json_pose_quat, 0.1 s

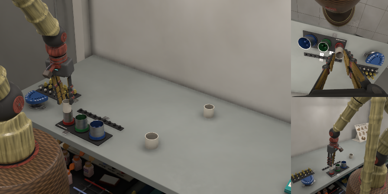R 378 81 120, 13 3 -99, -23 97 0, 31. Base. Camera -763 -1096 1063, 71 50 -50, 58 -82 0
{"arm": {"position": [0.378, 0.081, 0.120], "rotation": [0.068, -0.118, 0.991, 0.008], "gripper": 0.031}, "base": [0.000, 0.000, 0.000]}

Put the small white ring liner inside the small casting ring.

{"arm": {"position": [0.378, 0.081, 0.114], "rotation": [0.069, -0.117, 0.991, 0.009], "gripper": 0.026}}
